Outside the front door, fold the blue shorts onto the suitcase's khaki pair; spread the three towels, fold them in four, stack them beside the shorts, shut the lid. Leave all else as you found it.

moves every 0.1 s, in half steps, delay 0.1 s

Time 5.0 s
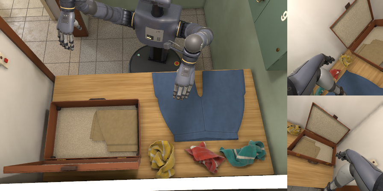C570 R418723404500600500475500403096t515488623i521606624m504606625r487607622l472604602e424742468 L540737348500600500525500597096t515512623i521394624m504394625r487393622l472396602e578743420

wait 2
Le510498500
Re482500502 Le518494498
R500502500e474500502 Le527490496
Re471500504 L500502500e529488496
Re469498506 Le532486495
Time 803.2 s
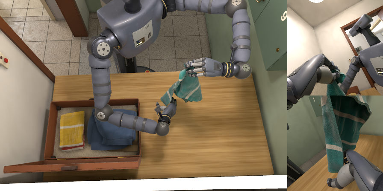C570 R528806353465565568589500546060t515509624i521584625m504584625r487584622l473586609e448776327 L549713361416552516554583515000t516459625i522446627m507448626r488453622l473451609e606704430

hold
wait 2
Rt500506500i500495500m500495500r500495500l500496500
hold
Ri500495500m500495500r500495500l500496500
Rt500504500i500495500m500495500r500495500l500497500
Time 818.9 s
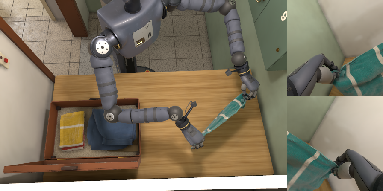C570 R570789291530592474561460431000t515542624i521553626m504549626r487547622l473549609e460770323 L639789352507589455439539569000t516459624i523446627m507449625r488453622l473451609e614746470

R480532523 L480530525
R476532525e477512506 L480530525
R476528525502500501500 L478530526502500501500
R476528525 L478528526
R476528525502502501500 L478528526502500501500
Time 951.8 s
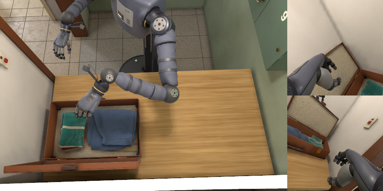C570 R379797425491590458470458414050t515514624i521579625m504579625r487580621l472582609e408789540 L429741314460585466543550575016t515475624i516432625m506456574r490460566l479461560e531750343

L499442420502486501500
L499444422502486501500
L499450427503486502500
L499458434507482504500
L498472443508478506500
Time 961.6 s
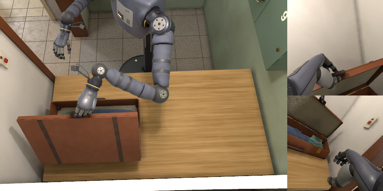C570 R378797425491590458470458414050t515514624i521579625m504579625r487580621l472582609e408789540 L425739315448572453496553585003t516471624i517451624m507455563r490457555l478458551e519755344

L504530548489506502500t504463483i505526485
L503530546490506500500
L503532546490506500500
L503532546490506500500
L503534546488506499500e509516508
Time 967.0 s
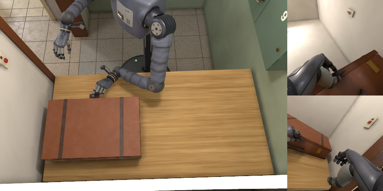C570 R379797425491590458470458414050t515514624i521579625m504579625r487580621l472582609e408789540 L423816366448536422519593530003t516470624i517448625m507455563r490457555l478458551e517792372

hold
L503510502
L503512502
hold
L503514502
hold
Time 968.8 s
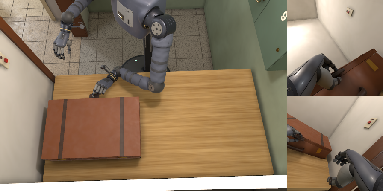C570 R379797425491590458470458414050t515514624i521579625m504579625r487580621l472582609e408789540 L423817366449538423521593531015t515476624i515435626m507456565r490458557l478459553e517791372

L502500504i500497500m500500506r500501504l500500503
L502500504i500502501m500500506l500500503
Lm500500505r500500502l500500502
Lm500500502r500500502
Lm500500502r500500502
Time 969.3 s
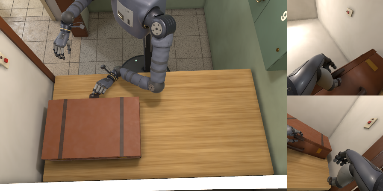C570 R379797425491590458470458414050t515514624i521579625m504579625r487580621l472582609e408789540 L424817366449538423521593531019t515477624i515429626m507457573r490459563l478460558e517791372

Lr500500502l500500501
L502498501t500504500i500496500r500500502
L504498505t500513500i500487500
L508500510t500518500i500482500
L510500517l501501501
L513500521
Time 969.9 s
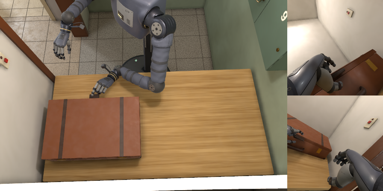C570 R379797425491590458470458414050t515514624i521579625m504579625r487580621l472582609e408789540 L425817368449538423521593532040t515491624i515415626m507457574r490459566l478460559e518792372

L514500522
L515498524
L514496529
L514494533e516516523
L511488537e518516524
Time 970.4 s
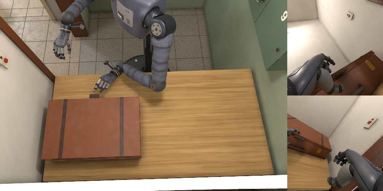C570 R379797425491590458470458414050t515514624i521579625m504579625r487580621l472582609e408789540 L429816375449538423521593532047t515495624i515411626m507457574r490460566l479461560e520793374

L511482537503500499500e518516524
L508470534507502497500e522512522
L505462532512502493500
L503456531516502491500
L503456531516502491500
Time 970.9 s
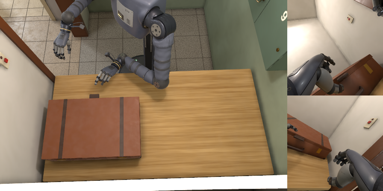C570 R379797425491590458470458414050t515514624i521579625m504579625r487580621l472582609e408789540 L431809384450545426525589538047t515495624i515411626m507457574r490460566l479461560e525797380

L503464524512502493500
L502474516508500496500
L502486508
L501496503
L500500500
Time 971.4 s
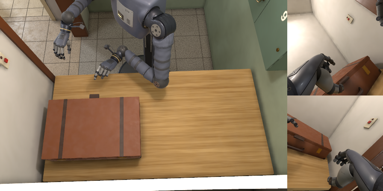C570 R379797425491590458470458414050t515514624i521579625m504579625r487580621l472582609e408789540 L432802389452553430529585544047t515495624i515411626m507457574r490460566l479461560e524798382

hold
hold
hold
hold
hold
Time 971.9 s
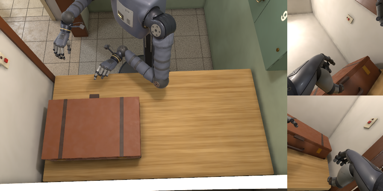C570 R379797425491590458470458414050t515514624i521579625m504579625r487580621l472582609e408789540 L431802389451553430529585544047t515495624i515411626m507457574r490460566l479461560e524798382

hold
hold
hold
hold
hold
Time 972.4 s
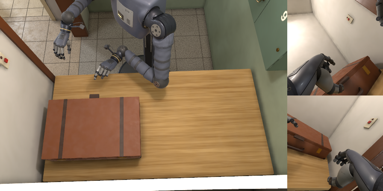C570 R379797425491590458470458414050t515514624i521579625m504579625r487580621l472582609e408789540 L431802389451553430529585544047t515495624i515411626m507457574r490460566l479461560e524798382

done
